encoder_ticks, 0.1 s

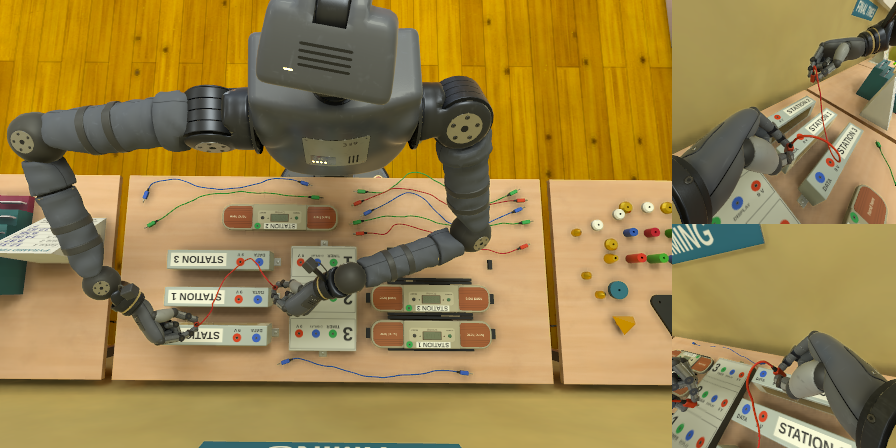R joints -2 88 -27 102 151 -26 -24, 457 -355 252, -2 73 -68, 100 0 -3, 0, tips 15 37 124, 16 59 125, 7 45 62, -10 43 55, -22 42 51. L joints 36 19 -70 107 39 -43 59, 379 -157 203, -34 -62 -71, -87 50 -2, 0, tips 14 -37 124, 16 -58 126, 6 -45 63, -10 -43 56, -22 -42 50. Torso joints 807. Base. Camera 381 -10 1261, -15 1 -99, 3 100 0
2022,3052,1738,3206,3768,1747,1776,0,15,37,124,16,59,125,7,45,62,-10,43,55,-22,42,51,2452,2267,1250,3261,2495,1554,2723,0,14,-37,124,16,-58,126,6,-45,63,-10,-43,56,-22,-42,50,807,0,0,2048

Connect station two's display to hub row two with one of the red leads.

2019,3055,1738,3205,3779,1747,1767,0,16,49,120,18,45,120,7,45,62,-10,44,55,-22,42,51,2451,2265,1250,3261,2492,1553,2724,0,16,-50,119,18,-44,120,6,-45,63,-10,-44,55,-21,-41,51,807,7,0,2092
